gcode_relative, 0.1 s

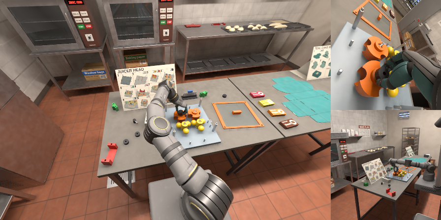R 547 -69 95, 1 1 -100, -49 -87 -2, 23, tips 10 21 104, 18 57 106, 3 56 105. Base. Head -12 47. Camera 17 143 713, 67 -14 -73, -20 -98 0

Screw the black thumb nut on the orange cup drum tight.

G91 G1 X-0.5 Y-0.6 Z-0.2 A0.1 B0.0 C-1.3 S8.3
M100 (middle) -0.5 -1.0 -0.5
